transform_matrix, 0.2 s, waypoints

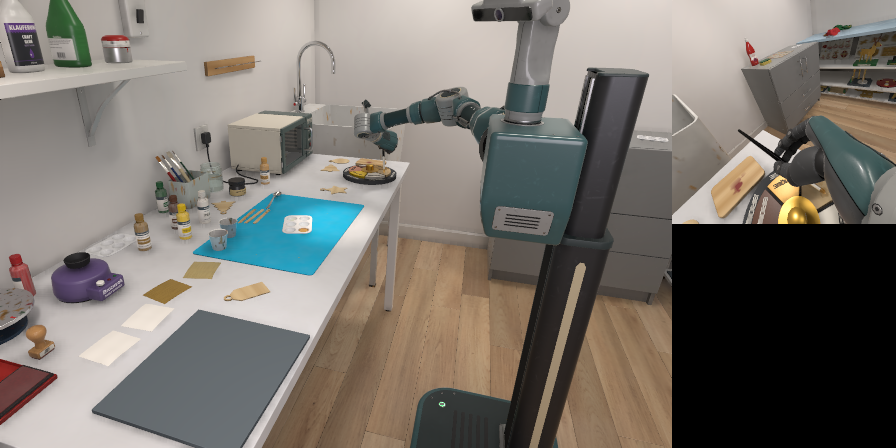R 466 -734 114, 28 -71 -64, -93 -37 0, 4, tips 15 37 125, 23 56 125, 6 56 125, -10 43 56, -22 42 51. Base. Camera 146 957 554, 26 -87 -41, -96 -29 1
matrix: 0.238 -0.929 0.284 0.466 -0.598 -0.371 -0.710 -0.734 0.765 -0.001 -0.644 0.114; gripper: 0.004; thumb: 0.015 0.037 0.125; index: 0.023 0.056 0.125; middle: 0.006 0.056 0.125; ring: -0.010 0.043 0.056; little: -0.022 0.042 0.051
base: 0.000 0.000 0.000

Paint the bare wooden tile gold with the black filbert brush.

matrix: 0.238 -0.928 0.286 0.477 -0.598 -0.372 -0.710 -0.761 0.765 -0.002 -0.644 0.114; gripper: 0.000; thumb: 0.016 0.054 0.119; index: 0.022 0.048 0.122; middle: 0.005 0.048 0.121
base: 0.000 -0.001 0.000
